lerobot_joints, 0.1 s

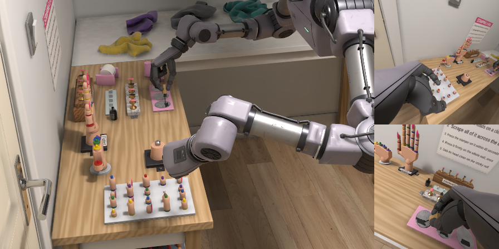R joints -14 44 119 42 -56 26, 439 -365 62, 3 29 -96, 100 -2 3, 7, tips 15 36 124, 21 57 125, 5 58 125, -12 43 56, -28 40 51. L joints 3 58 114 95 -68 23, 441 311 182, -29 -67 -69, -96 25 16, 23, tips 15 -20 125, 23 -73 125, 5 -43 74, -11 -40 66, -27 -38 59. Torso joints 489. Base. Camera 565 1565 949, -9 -88 -47, -99 13 -5
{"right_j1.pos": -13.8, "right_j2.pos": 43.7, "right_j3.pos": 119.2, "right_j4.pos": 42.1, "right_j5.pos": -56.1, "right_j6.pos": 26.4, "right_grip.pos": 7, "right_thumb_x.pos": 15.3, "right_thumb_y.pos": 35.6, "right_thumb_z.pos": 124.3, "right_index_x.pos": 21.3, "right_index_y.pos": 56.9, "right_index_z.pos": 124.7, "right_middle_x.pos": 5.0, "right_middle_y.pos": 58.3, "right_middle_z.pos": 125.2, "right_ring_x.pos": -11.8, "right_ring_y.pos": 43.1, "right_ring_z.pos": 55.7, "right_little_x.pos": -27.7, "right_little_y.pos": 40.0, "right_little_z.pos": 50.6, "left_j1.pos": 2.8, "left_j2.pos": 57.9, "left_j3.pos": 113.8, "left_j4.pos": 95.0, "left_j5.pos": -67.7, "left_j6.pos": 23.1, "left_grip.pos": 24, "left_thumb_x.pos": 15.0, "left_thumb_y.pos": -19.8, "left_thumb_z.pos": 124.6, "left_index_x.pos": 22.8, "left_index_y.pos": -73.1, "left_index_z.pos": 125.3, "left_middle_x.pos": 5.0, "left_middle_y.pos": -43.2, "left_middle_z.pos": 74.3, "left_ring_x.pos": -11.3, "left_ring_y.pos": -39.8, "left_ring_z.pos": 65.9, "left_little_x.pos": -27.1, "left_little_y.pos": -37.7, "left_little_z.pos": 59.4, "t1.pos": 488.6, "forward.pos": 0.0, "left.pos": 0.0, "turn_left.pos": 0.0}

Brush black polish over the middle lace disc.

{"right_j1.pos": -11.8, "right_j2.pos": 44.8, "right_j3.pos": 120.9, "right_j4.pos": 42.0, "right_j5.pos": -59.5, "right_j6.pos": 28.1, "right_grip.pos": 0, "right_thumb_x.pos": 17.3, "right_thumb_y.pos": 51.5, "right_thumb_z.pos": 118.3, "right_index_x.pos": 21.3, "right_index_y.pos": 49.8, "right_index_z.pos": 122.0, "right_middle_x.pos": 5.0, "right_middle_y.pos": 49.2, "right_middle_z.pos": 121.0, "right_ring_x.pos": -11.6, "right_ring_y.pos": 43.2, "right_ring_z.pos": 55.8, "right_little_x.pos": -27.4, "right_little_y.pos": 39.8, "right_little_z.pos": 51.1, "left_j1.pos": 2.9, "left_j2.pos": 57.8, "left_j3.pos": 113.7, "left_j4.pos": 95.0, "left_j5.pos": -67.8, "left_j6.pos": 23.0, "left_grip.pos": 25, "left_thumb_x.pos": 14.3, "left_thumb_y.pos": -19.6, "left_thumb_z.pos": 123.8, "left_index_x.pos": 22.8, "left_index_y.pos": -73.5, "left_index_z.pos": 125.3, "left_middle_x.pos": 5.0, "left_middle_y.pos": -43.2, "left_middle_z.pos": 74.4, "left_ring_x.pos": -11.3, "left_ring_y.pos": -39.8, "left_ring_z.pos": 66.0, "left_little_x.pos": -27.4, "left_little_y.pos": -37.6, "left_little_z.pos": 59.1, "t1.pos": 488.5, "forward.pos": 0.0, "left.pos": -0.1, "turn_left.pos": 0.0}
